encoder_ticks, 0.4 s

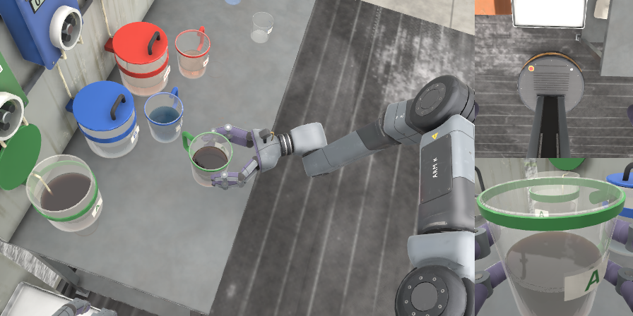R joints 30 90 -100 88 55 65 103, 489 -555 164, 85 51 -14, 51 -86 0, 94, tips 22 -57 176, 22 56 176, -22 53 176, -22 -54 176. L joints 96 30 -83 94 -84 100 -25, 535 -12 460, 0 0 -100, 0 -100 0, 151, tips 22 88 176, 22 -88 176, -22 -88 176, -22 88 176. Torso joints 851. Camera 368 -57 1173, 6 -46 -88, -95 -31 10
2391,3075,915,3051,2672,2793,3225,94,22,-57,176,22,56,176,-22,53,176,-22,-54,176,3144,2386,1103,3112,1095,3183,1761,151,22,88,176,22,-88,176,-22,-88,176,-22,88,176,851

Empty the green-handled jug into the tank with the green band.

2445,3134,985,3209,2784,2621,3155,79,22,-29,173,22,14,169,-22,13,168,-22,-13,168,3144,2388,1103,3114,1095,3182,1761,151,22,88,176,22,-88,176,-22,-88,176,-22,88,176,851
